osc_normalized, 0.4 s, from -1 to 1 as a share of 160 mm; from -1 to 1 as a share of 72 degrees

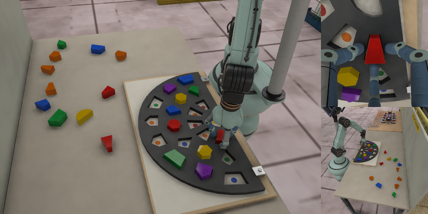R 225 388 43, -2 -2 -100, -67 74 0, 42, tips 0 -29 146, 25 15 146, -25 14 147. Base. Camera 583 918 742, -19 -70 -69, -97 24 2

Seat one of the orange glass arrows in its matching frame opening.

[0.034, -0.028, 0.101, -0.001, -0.007, -0.021, 0.41, 0.000, 0.000, 0.000, 0.000, 0.000, 0.000, 0.000, 0.000, 0.000, 0.000, 0.000, 0.000]
